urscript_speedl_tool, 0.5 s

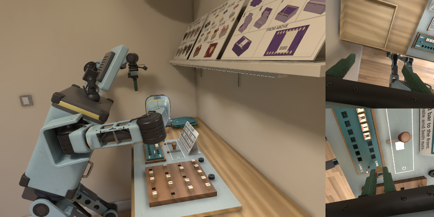R -44 427 1036, 0 100 0, 99 0 16, 16. L -208 202 1472, 0 100 0, 16 0 -99, 110. Base. Camera 554, -2 24 97, 100 8 0

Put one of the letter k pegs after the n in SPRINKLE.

speedl(in_tool([0.112, -0.028, 0.071, 0.00, -0.01, 0.00]), a=5) # right
rq_move(255) # right
speedl(in_tool([0.000, 0.000, 0.000, 0.00, 0.00, 0.00]), a=5) # left
rq_move(0) # left
set_base([0.000, 0.000, 0.000])
